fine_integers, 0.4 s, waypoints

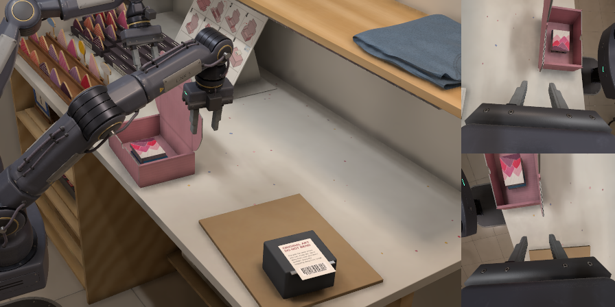R 559 -211 196, -2 16 -99, 100 -5 -3, 44. L 578 204 168, -2 -50 -87, -100 0 3, 44. Base. Camera -94 -1588 1043, 40 76 -52, 89 -46 2
55946,-21140,19576,-21762,-20739,-1437,4438,57827,20363,16848,19300,-19097,4841,4407,0,0,0

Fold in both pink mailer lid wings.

57866,-19531,19219,-21312,-21285,-1432,4438,57791,20391,16872,19289,-19092,4843,4407,21,-18,-2
